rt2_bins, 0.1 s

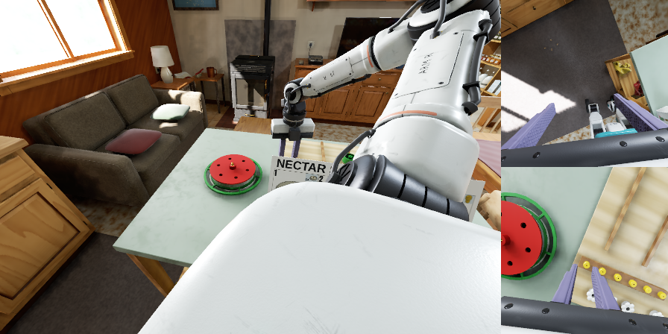R 249 -621 89, 0 -1 -100, -87 -50 0, 32. L 464 177 409, 0 0 -100, 0 -100 0, 128. Base. Head -62 40. Camera 110 -75 526, 36 -68 -64, -88 -47 0

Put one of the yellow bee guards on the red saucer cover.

0 127 128 127 128 128 128 192 128 128 128 128 128 128 0 128 128 128 128 128
